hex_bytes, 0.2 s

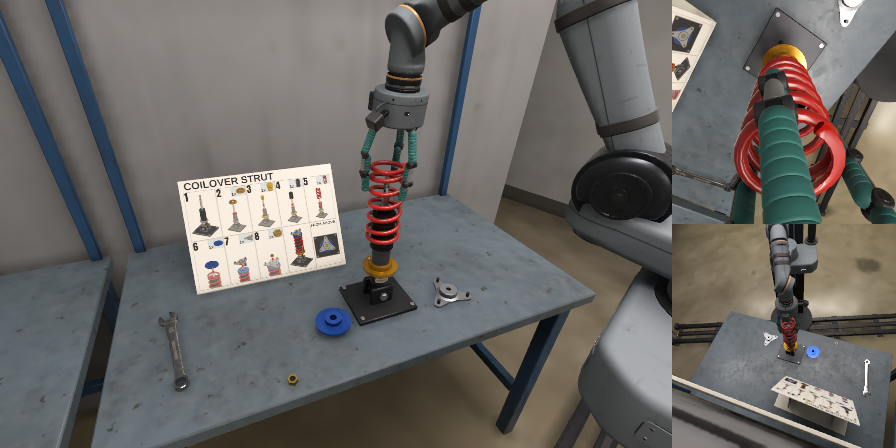R 110 316 683, -6 100 5, 99 5 11, 79. Base. Camera 646, 0 52 86, 100 0 0

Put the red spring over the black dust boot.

7EB81F98F80080080075D800800800
